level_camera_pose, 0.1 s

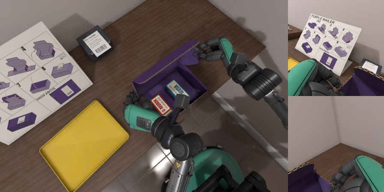R 165 490 310, -68 66 31, 32 -11 94, 0, tips 17 41 124, 21 53 125, 8 51 125, -12 48 120, -28 50 109. L -39 489 158, -9 66 74, 99 11 3, 0, tips 17 -41 123, 21 -55 126, 2 -49 124, -12 -46 119, -27 -49 110. Base. Camera 1449, -3 95 31, 100 3 0
R541623328432566531532489594000t500500500i500500500m500500500r500500500l500500500 L490622290491566574599511503000t500500500i500500500m500500500r500500500l500500500 B500500500

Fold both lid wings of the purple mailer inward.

R540627324433563539542489590000t502537479i498478488m497487493r500498499 L495625289482562576598511514000t503465480i497525488m504511494r500501499
